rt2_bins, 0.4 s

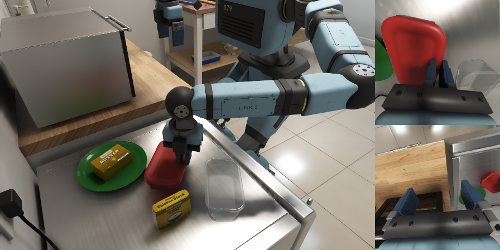R 505 81 1117, 0 0 -100, 0 100 0, 94. L 659 418 908, 0 0 -100, -71 70 0, 11. Camera 886 834 1376, -40 -69 -60, -85 52 -3

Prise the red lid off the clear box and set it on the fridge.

0 128 128 128 128 128 128 0 127 128 112 128 126 128 185
